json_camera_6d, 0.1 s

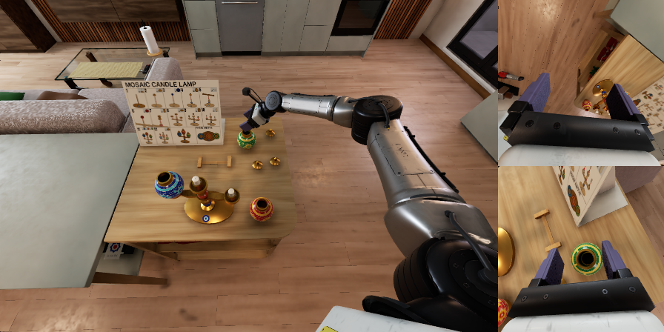R -12 -194 816, -69 25 68, 22 -82 53, 65. L -405 234 215, 0 54 84, -35 -79 50, 94. Base. Camera 752, 0 -54 -84
{"right": {"position": [-0.012, -0.194, 0.816], "rotation": [-0.687, -0.519, -0.509, 0.225, -0.817, 0.530], "gripper": 0.065}, "left": {"position": [-0.405, 0.234, 0.215], "rotation": [-0.937, 0.293, -0.188, -0.348, -0.790, 0.505], "gripper": 0.094}, "base": [0.000, 0.000, 0.000]}

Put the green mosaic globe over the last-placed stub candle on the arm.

{"right": {"position": [-0.009, -0.196, 0.819], "rotation": [-0.685, -0.525, -0.505, 0.235, -0.815, 0.529], "gripper": 0.065}, "left": {"position": [-0.405, 0.234, 0.215], "rotation": [-0.937, 0.293, -0.188, -0.348, -0.790, 0.505], "gripper": 0.094}, "base": [0.000, 0.000, 0.000]}
